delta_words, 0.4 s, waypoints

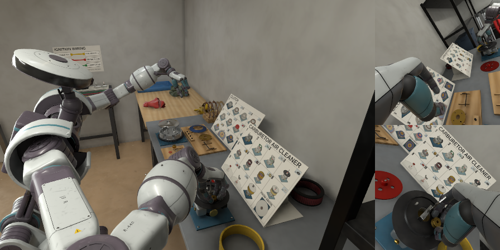R 96 650 700, 11 99 -6, 84 -7 53, 17, tips 13 41 150, 34 79 154, 8 78 153. L -30 465 1450, 29 92 -26, -69 39 61, 12, tips 22 -35 153, 23 -81 155, 9 -54 92. Base. Camera 774, 0 43 90, 100 1 0

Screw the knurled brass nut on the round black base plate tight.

R away 1 cw 8 open 3t509494503i499501501m501494501 L right 0 open 1t500500500i500500500m500500500 B500500500
